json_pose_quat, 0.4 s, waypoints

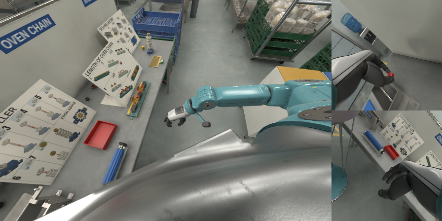R 300 -166 126, 0 0 -100, 41 91 0, 30, tips 15 24 124, 24 69 126, 6 69 125. L 77 745 185, 0 0 -100, 47 -88 -1, 5, tips 16 -33 124, 16 -60 126, 7 -45 63. Base. Camera 98 -27 642, 49 -21 -85, -40 -92 0
{"right": {"position": [0.300, -0.166, 0.126], "rotation": [0.000, -0.209, -0.978, 0.001], "gripper": 0.030, "thumb": [0.015, 0.024, 0.124], "index": [0.024, 0.069, 0.126], "middle": [0.006, 0.069, 0.125]}, "left": {"position": [0.077, 0.745, 0.185], "rotation": [0.002, -0.970, -0.242, 0.001], "gripper": 0.005, "thumb": [0.016, -0.033, 0.124], "index": [0.016, -0.060, 0.126], "middle": [0.007, -0.045, 0.063]}, "base": [0.000, 0.000, 0.000]}

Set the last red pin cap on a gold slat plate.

{"right": {"thumb": [0.016, 0.025, 0.124]}, "left": {"position": [0.185, 0.639, 0.209], "rotation": [-0.002, -1.000, -0.019, 0.001], "gripper": 0.000, "thumb": [0.017, -0.043, 0.121], "index": [0.017, -0.050, 0.123]}}
